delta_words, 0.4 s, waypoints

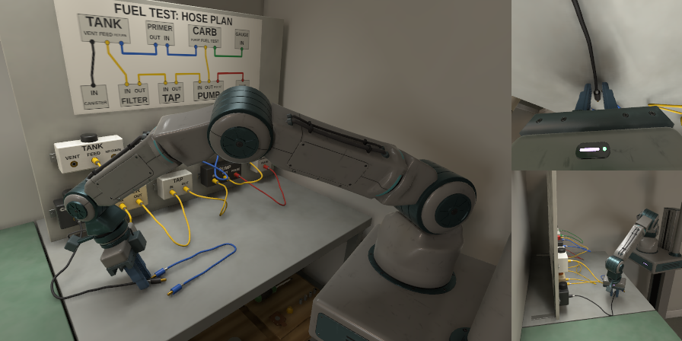R -234 494 546, 36 93 7, -18 0 98, 20. Camera 509, 2 37 93, 100 -4 0

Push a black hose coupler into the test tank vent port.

R right 1 up 1 near 1 close 20
